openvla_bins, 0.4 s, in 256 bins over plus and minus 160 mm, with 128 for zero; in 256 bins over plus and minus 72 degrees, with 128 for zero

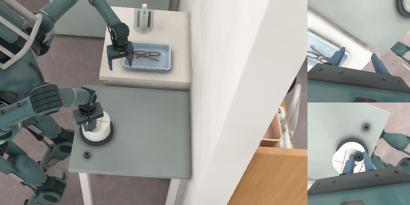R -264 100 1677, -7 59 80, -89 32 -31, 26. L -150 -168 1832, -6 59 81, -95 22 -23, 80. Base. Camera 2347, 7 -59 -80

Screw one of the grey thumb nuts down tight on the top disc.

128 127 128 128 127 127 93 128 128 128 128 128 128 184 128 128 128
